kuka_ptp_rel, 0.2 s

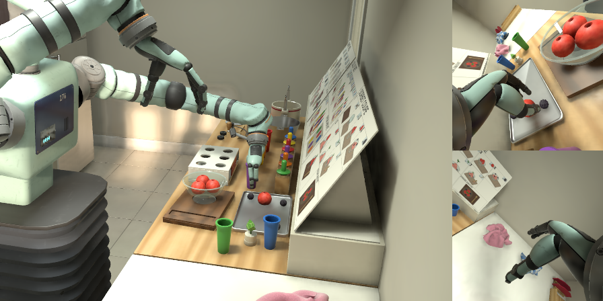R joints 112 85 -67 99 -120 107 -173, 481 -290 462, 0 0 -100, 100 0 0, 81, tips 13 -10 103, 18 89 104, 3 90 105. L joints 56 56 -49 64 134 -84 -48, 553 291 62, 0 0 -100, -17 98 0, 15, tips 13 -20 105, 13 -59 105, 5 -37 62. Torso joints 284. Base. Camera 716 -1072 697, -17 92 -36, 98 19 3

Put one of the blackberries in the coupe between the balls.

L: PTP_REL {A1 -0.53, A2 -0.37, A3 0.15, A4 -0.33, A5 -0.46, A6 0.72, A7 -0.54}
L: GRIP(15.8)
